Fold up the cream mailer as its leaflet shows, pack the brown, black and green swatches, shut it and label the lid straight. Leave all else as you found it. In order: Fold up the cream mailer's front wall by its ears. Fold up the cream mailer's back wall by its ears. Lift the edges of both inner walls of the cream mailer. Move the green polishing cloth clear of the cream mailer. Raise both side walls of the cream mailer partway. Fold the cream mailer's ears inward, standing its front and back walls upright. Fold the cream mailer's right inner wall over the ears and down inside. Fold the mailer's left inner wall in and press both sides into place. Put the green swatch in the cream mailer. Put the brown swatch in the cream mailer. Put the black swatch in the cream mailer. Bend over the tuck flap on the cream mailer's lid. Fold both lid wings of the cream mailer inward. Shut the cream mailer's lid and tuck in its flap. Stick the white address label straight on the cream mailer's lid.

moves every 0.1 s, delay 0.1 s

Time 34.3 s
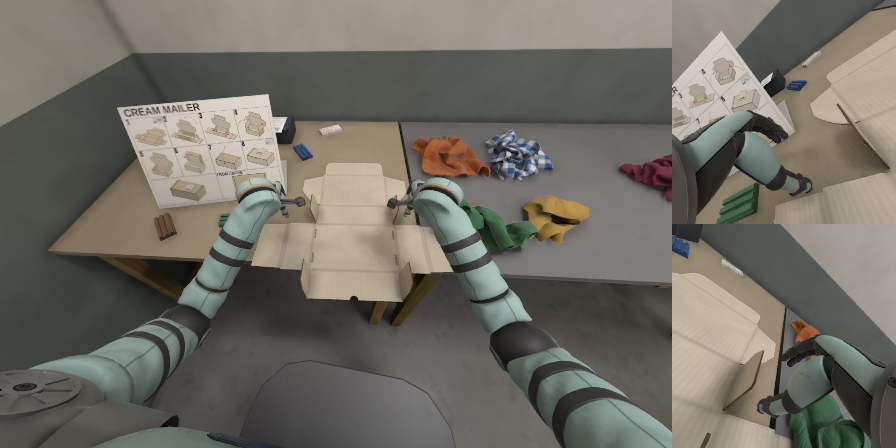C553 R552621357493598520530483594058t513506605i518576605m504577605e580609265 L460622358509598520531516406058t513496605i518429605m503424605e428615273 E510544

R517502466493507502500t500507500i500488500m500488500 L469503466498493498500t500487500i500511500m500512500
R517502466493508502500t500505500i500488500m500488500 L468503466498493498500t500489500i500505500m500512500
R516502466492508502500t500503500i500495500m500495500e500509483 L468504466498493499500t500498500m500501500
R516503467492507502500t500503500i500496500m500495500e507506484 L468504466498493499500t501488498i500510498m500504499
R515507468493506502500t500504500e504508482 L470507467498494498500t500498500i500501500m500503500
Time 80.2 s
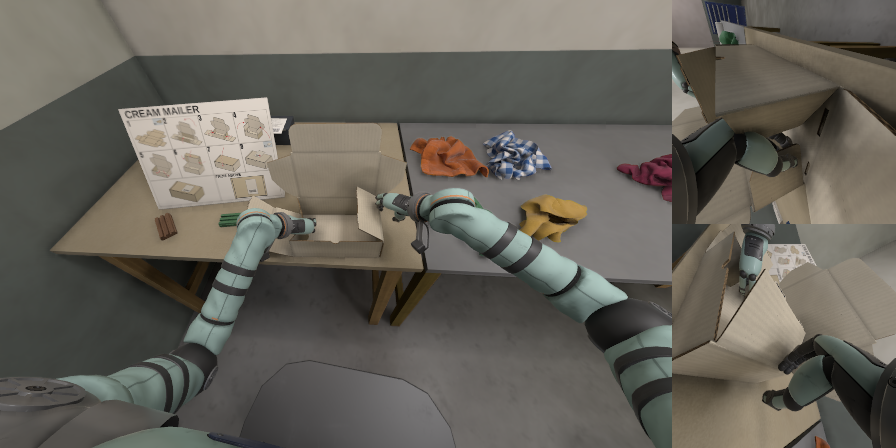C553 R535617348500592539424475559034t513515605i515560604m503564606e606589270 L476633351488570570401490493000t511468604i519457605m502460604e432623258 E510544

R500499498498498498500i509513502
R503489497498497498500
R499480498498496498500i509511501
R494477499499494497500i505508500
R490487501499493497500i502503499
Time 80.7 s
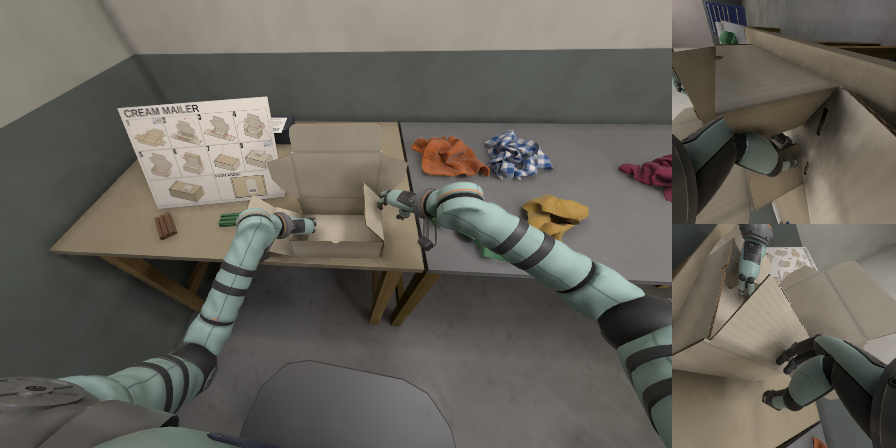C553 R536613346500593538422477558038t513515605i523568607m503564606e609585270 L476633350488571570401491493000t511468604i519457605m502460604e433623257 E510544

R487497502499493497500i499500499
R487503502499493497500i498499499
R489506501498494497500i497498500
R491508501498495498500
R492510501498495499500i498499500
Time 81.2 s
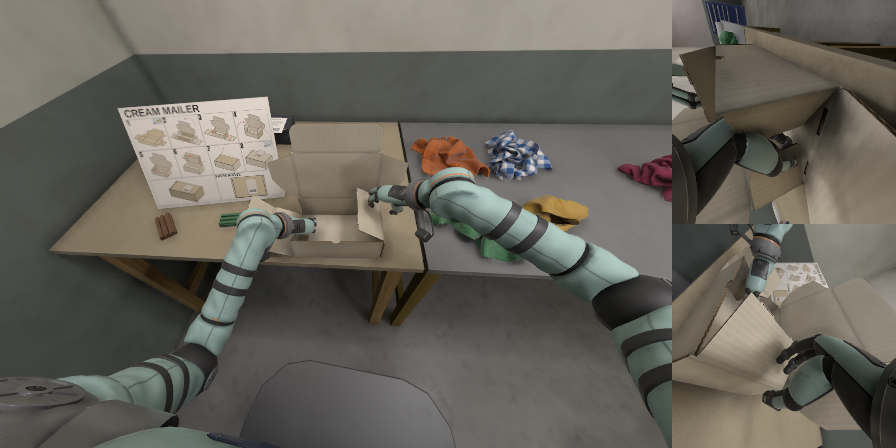C553 R531611347501593536414482548038t513515605i521567605m503564606e606581275 L477633350488571570401490493000t511468604i519457605m502460604e433623257 E510544

R494510501497497499500i499499500
R496511501495498499500i499500500
R498511501495499499500i499500500
R499510501496499500500
R500507501497500500500
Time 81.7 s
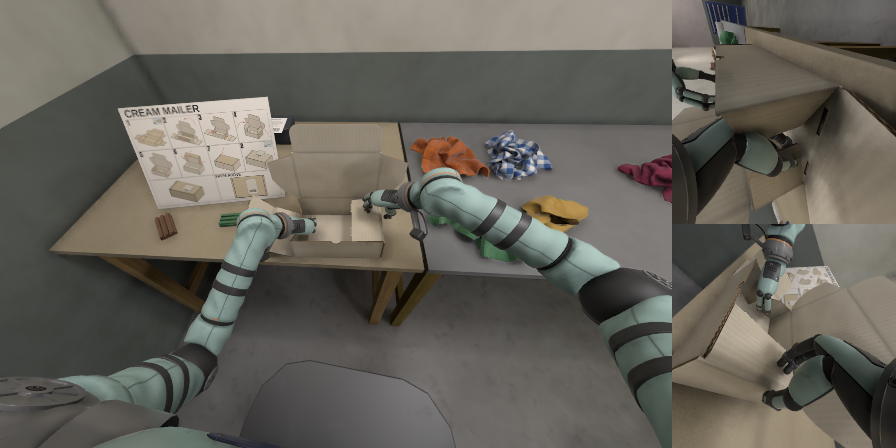C553 R528617347500595530411487544036t513515605i518564605m503564606e603582277 L477633350488571570401491493000t511468604i519457605m502460604e433623257 E510544

hold
hold
hold
R502505500498502500500m500500499
R503510499t500503500i500498500m500496499
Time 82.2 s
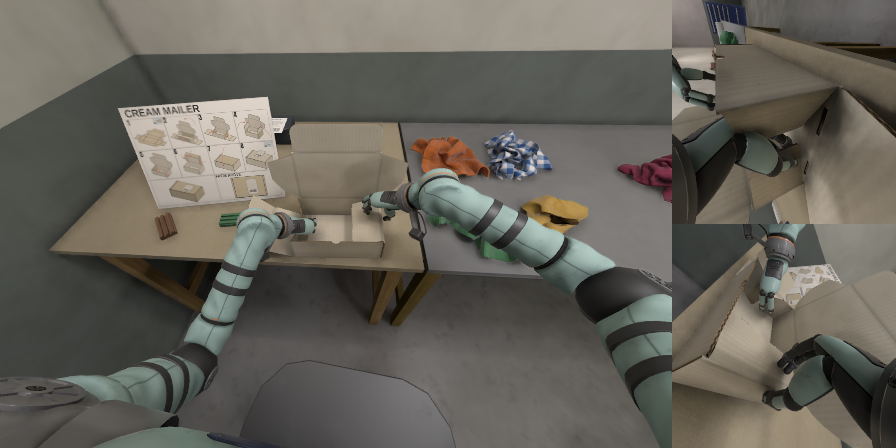C553 R528618347500596528411487544036t513515605i518564605m503564606e603582278 L477633350488571570401491493000t511468604i519457605m502460604e433623258 E510544

R504514501505487494500t500505500i500495500m500495500
R505518503513471488500t500505500m500500501
R507519503518471487500t500505500i499500500
R508517502519478489500t500504500i500501500m500503500
R506513501512488493500t500504500i500501500
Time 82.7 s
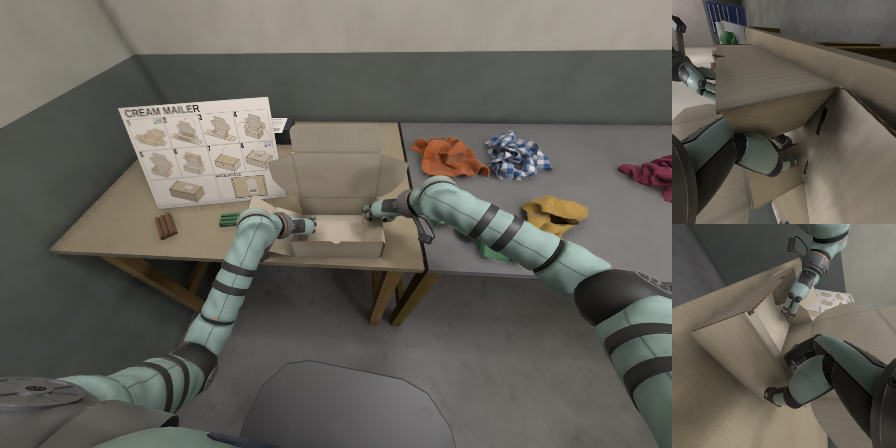C553 R530625348501590543401495514030t513520605i518561605m503563606e603583277 L477633350488571570401491493000t511468604i519457605m502460604e433623258 E510544

R503507500504496497500t500505500
R502503500i500499500
Rt500504500i500499500
Rt500504500i500499500
Rt500504500i501500500
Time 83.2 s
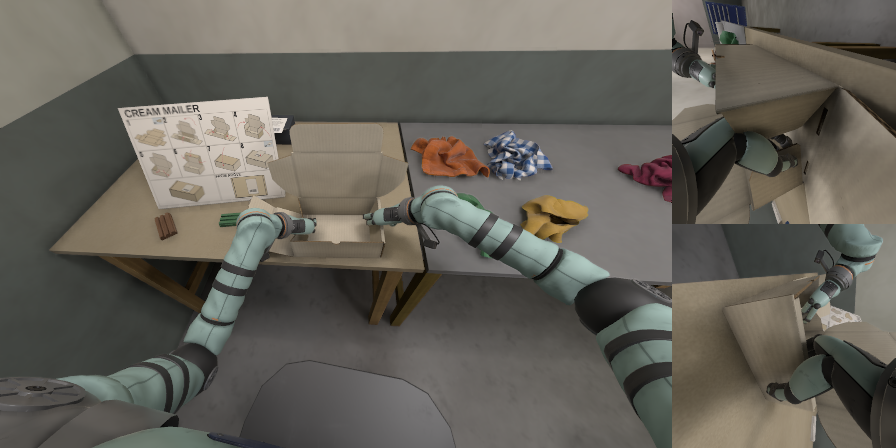C553 R531629349501585553400499502026t513526605i517564605m503565605e604585275 L477633350488571570401491493000t511468604i519457605m502460604e433623258 E510544

Rt500504500
Rt500504500
Rt500504500
R500500500t500504500i500499500
Rt500505500
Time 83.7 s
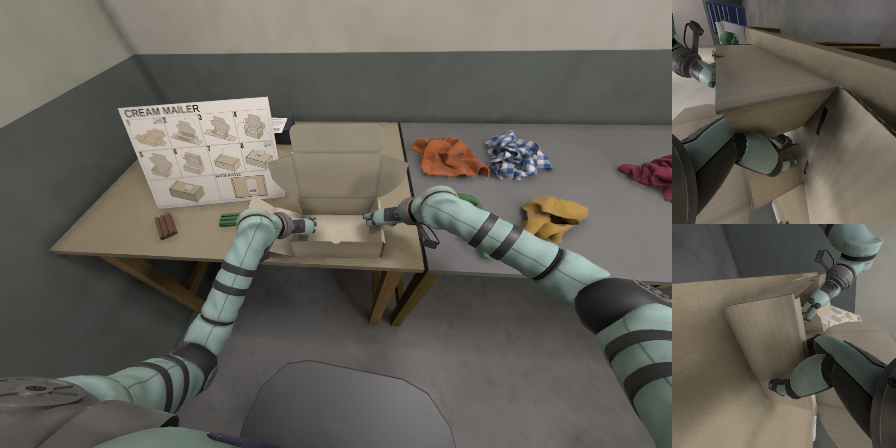C553 R531629349501585553400500502021t513532605i518565605m503565605e604585275 L477633350488571570401491493000t511468604i519457605m502460604e433623258 E510544

Rt500503499i500497500m500499500
Rt501514493i499489498m500494499 Lt503484494i498509496m502504498
Rt503525486i499481495m501490497 L500504501t501494499i499503499m501501500
Rt504529483i499479494m501489497 Lt500501500i500499500m499500500
Rt504526484i500485496m500493498 L500503501t500501500m499499500
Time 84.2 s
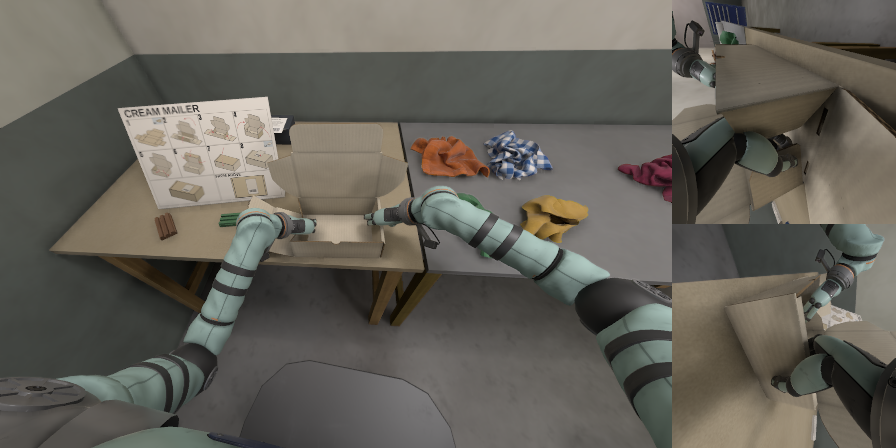C553 R532629349501585553400500502009t513538603i517559604m503560604e604585275 L476633350488571570401490493000t512469604i519456605m503459604e433623257 E510544

Rt504525485i500487496m500495499 L500503501t500501499i501498499m499498499
Lt500501500i501498500m500497500
L500502501500500500500t501505500i500493500m499492500
Ri500487496m500495498 L499492498497502498500t501511500i499488501m500487501
L499481496494504495500t502518499i499485500m500484501
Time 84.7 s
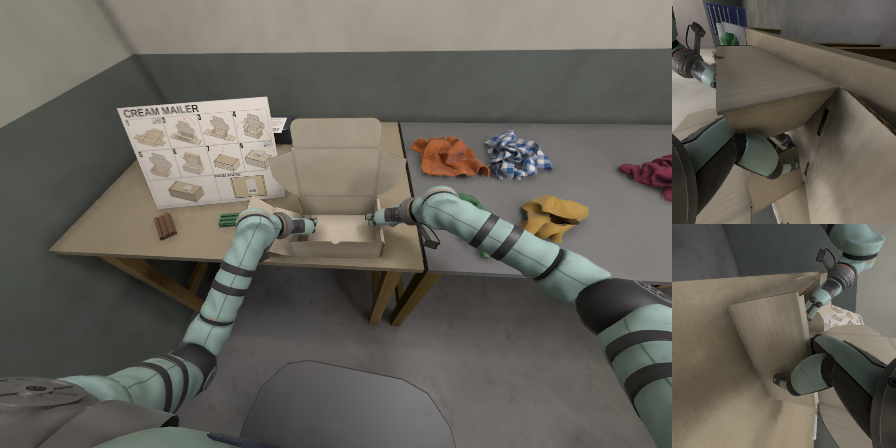C553 R532629349501585553400500503004t513540602i517556604m504557604e604585274 L477633350489571569401491494006t511473604i520453605m502455604e432623257 E510544

R498498499 L499474494492505494500t502517499i499488500m501486501
L498471493491505495500t502513499m502491501
Rt503524486i499484495m500492498 L499462492488503497500t500502500e489485529
L497456493486498497500t500495500e489480535
L484465497488485491500t499493501e489489515
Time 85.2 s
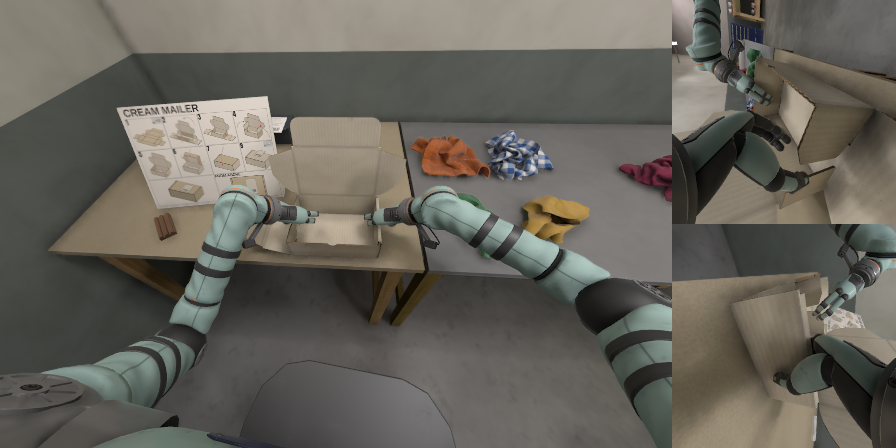C553 R531629348501585553400500502004t513541602i518557604m504558604e604585274 L477619346501582557400500502043t513492604i518437605m503437605e426617267 E510544

L470479500492472485500e493503491
L463485501493466482500e498509480
L462487501493465482500e503510480
L462490501494464482500t500499500e506510481
L462493501494464482500e509510483
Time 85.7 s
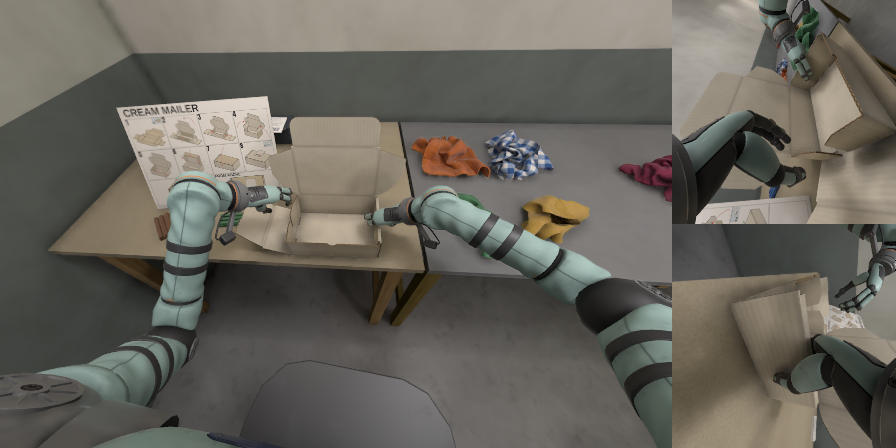C553 R531629348501585553400500502004t513541602i517557604m503558604e604585274 L461607345501590543415523453036t513485605i518437605m503437606e423617264 E510544

L461495502494465482500e512508486
Rt503523486i500483494m500491496 L461498502494465482500e515507489
L461502501494467484500e515507491
L463509500495472487500e510506491
L473524500497483492500e496504481
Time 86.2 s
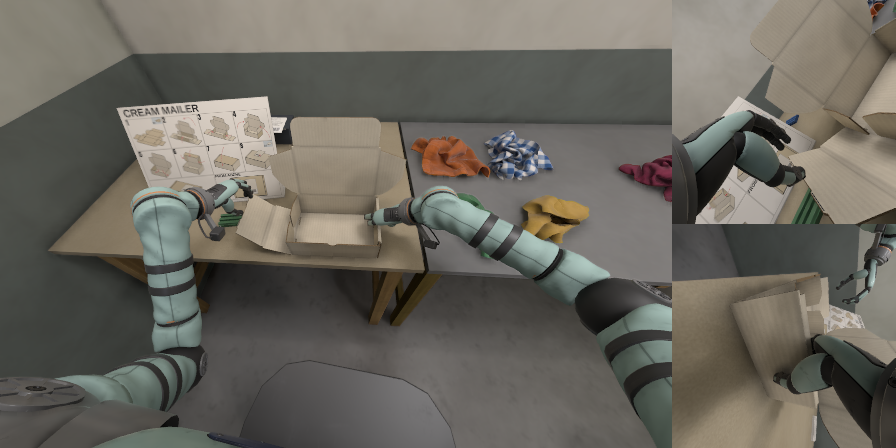C553 R531629348501585553400500502003t513541602i517557604m503557604e604585274 L440605345508593535473536411036t513485605i518437605m503437606e429622257 E510544

L487537500e493504474
L505539499e499504475
L522535498e503504480
L536522498e504503489
L544510498500500500500e505502498
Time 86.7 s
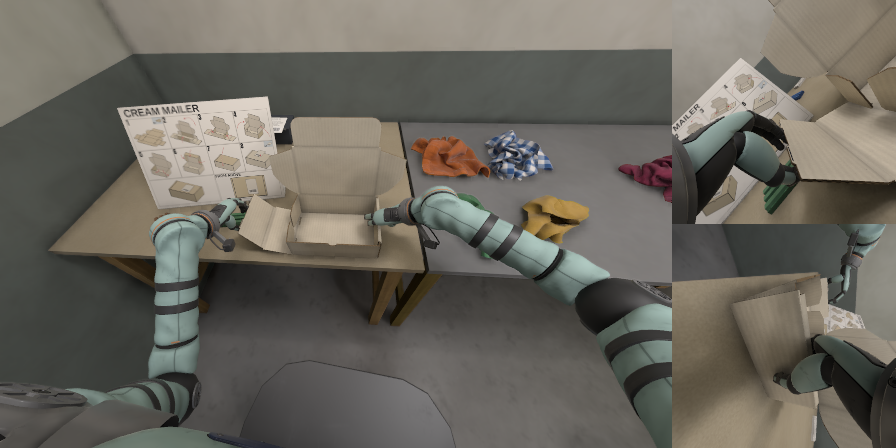C553 R531629348501585553400500502003t513541602i518557604m503557604e604585274 L437623346510594534489535407036t513485605i518436605m503437606e428624245 E510544

Rt503522487 L537499498500501496500e500500503
L526491498500502493500i500501501e499499506
L520487498501501492500e501499506
L520487498503499494500e502500503
L522492498507499499500e505501498
